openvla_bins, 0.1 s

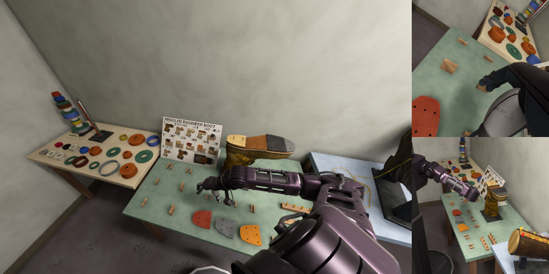R 12 256 596, -5 81 59, -90 -29 32, 81, tips 13 -9 104, 20 88 105, 5 89 105, -8 34 56, -18 33 50. Base. Camera 753, 0 -76 -65

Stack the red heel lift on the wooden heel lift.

122 145 133 133 120 118 255 128 128 128 128 128 128 128 128 128 128 128 128 128 128 128 128 128 128
